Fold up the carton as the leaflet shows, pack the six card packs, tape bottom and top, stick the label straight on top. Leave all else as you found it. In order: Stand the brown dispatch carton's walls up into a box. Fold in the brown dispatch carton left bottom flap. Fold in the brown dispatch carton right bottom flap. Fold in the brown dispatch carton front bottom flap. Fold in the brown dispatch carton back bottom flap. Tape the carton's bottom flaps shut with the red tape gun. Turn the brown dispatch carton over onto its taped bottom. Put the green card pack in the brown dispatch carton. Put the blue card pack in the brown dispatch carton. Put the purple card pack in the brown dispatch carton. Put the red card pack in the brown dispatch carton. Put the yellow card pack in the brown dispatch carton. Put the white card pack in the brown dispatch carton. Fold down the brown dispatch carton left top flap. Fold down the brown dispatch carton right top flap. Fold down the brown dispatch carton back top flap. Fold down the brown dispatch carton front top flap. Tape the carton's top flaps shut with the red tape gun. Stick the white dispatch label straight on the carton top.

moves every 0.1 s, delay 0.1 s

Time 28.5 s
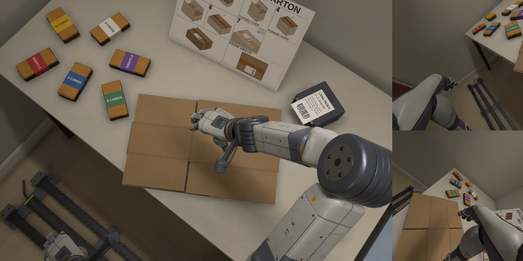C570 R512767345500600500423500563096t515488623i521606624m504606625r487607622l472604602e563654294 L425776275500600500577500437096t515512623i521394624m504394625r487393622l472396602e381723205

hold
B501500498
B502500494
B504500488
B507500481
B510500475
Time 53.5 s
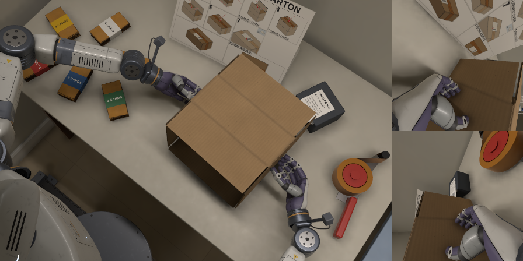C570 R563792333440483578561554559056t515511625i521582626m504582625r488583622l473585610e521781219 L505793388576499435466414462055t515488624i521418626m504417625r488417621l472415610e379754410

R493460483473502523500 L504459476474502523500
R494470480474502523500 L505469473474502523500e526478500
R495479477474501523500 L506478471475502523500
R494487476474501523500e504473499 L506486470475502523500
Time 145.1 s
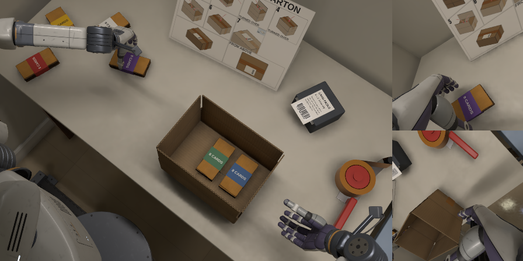C570 R558762296424521561516598487096t515488623i521605625m504606626r487607622l472604602e529740214 L448805432497599490465489407086t515504625i521402626m504402625r487402622l472402606e358739409

L499526500
L499533500
L499530501t500495500i500505500m500506500r500505500l500505502
L499520500t500489500i500511500m500512500r500511500l501510504
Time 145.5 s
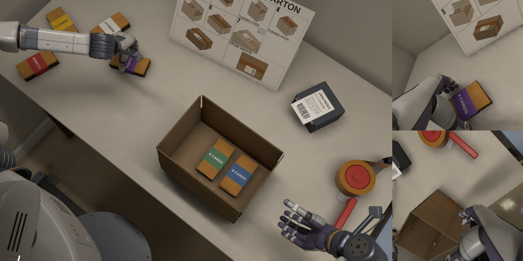C570 R558762296424521561516598487096t515488623i521605625m504606626r487607622l472604602e529740214 L447815432496599490465489407086t515504625i521403626m504403625r487402622l472402606e359742409

L500508500t500490500i500511500m500512500r500511500
Lt500490500i500510500m500505500r500505500l500509502
L500500500t500497500i500504500m500505500r500505500l500504500
Lt500502500i500499500m501500500r500505500l500504500
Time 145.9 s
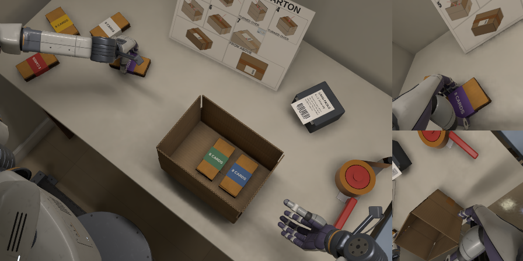C570 R558762296424521561516598487096t515488623i521605625m504606626r487607622l472604602e529740214 L447818432497599490465489407063t515492625i521415626m504414625r487413622l473414610e360744410

Lt500497500i500502500m500501500r500506500l500503499
Lt501490500i500505500m500502500
Lt501486499i500507499m500504499r500502500
L502487497500501500500
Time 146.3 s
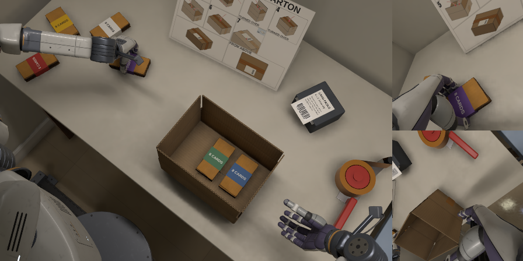C570 R558762296424521561516598487096t515488623i521605625m504606626r487607622l472604602e529740214 L447818432497599490465489407061t515492625i521416626m504416625r487417622l473418609e360744410

L507464492500504500500t500486499i500509500m500505500r500503499l500502500
L515450483501510500500t500486499m500506500e502484500
L524453471500518500500t499486499e509483501
L532459463500524500500t499487499m500504499e514484502
